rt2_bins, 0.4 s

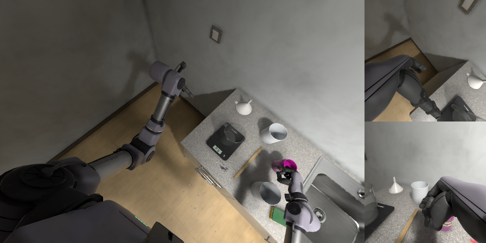R 501 -367 156, 36 54 -76, 93 -26 26, 0, tips 21 44 80, 20 47 124, 5 43 74, -11 40 66, -27 37 59. L 565 219 300, 15 -69 -71, -48 -67 56, 96, tips 15 12 123, 26 -105 124, 5 -106 125, -16 -106 122, -40 -102 103. Base. Head 32 68. Camera 208 30 906, 31 20 -93, 53 -85 0

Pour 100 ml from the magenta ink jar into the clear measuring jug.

0 145 57 129 148 156 102 255 128 128 128 128 128 128 128 128 128 128 128 128 128 128 128 128 128 128 128 128 128 0 128 128 128 128 128 128 128 128 128 128 128 128 128 128 128 128 128 128 128 128
